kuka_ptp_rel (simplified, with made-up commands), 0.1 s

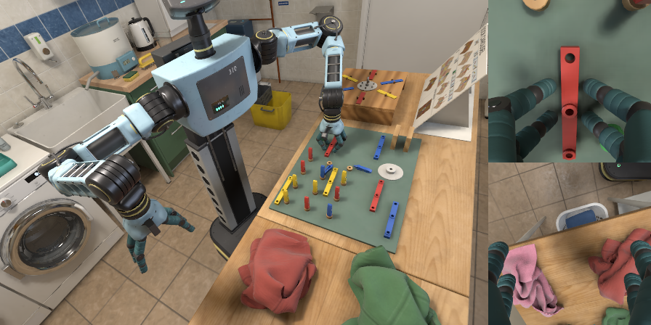R joints -46 84 63 114 -86 108 110, 360 -441 258, 0 0 -100, 0 100 0, 112, tips 19 -66 131, 19 66 131, -19 66 131, -19 -66 131. L joints 78 75 -108 127 -112 68 -108, 338 272 24, 0 0 -100, -97 -25 0, 24, tips 19 20 131, 19 -20 131, -19 -20 131, -19 20 131. Torso joints 727. Base. Camera 796 -450 776, -62 40 -68, 67 71 -19

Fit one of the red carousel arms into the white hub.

L: GRIP(7.0)
